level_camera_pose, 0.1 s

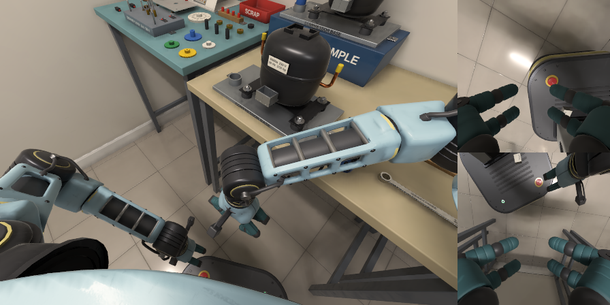R 23 478 150, 1 100 0, -79 1 61, 37, tips 18 -27 111, 19 26 111, -19 27 111, -19 -26 111. L -147 722 101, -1 100 0, 95 1 -32, 39, tips 19 28 112, 19 -28 112, -19 -28 112, -19 28 112. Base. Camera 1133, 0 80 59, 100 0 0
R506619287501600500421501561037t500500500i500500500m500500500r500500500 L463681275499600500595501468039t500500500i500500500m500500500r500500500 B500500500

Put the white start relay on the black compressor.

R506620287501600500421501561037i500501500 L472687264500600500590500456039m500500499r500501500
